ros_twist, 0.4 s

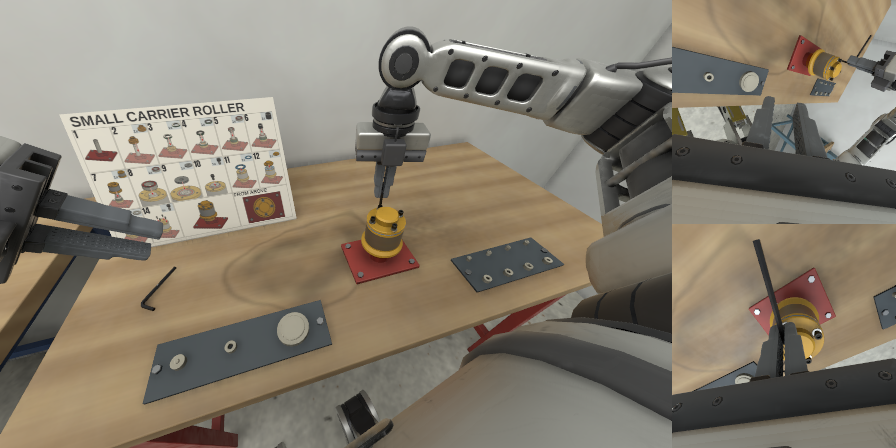R 393 -278 163, 0 0 -100, -47 -88 0, 4. L 353 78 240, 1 -71 -71, 0 -71 71, 23. Base. Camera 113 -37 422, 64 -32 -70, -45 -89 0

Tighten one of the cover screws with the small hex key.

right_twist: {linear: {x: 0.000, y: 0.018, z: 0.000}, angular: {x: 0.01, y: 0.01, z: 2.20}}
right_gripper: {position: 0.000}
left_twist: {linear: {x: 0.000, y: 0.000, z: 0.000}, angular: {x: 0.00, y: 0.00, z: 0.00}}
left_gripper: {position: 0.023}
cmd_vel: {linear: {x: 0.000, y: 0.000}, angular: {z: 0.000}}
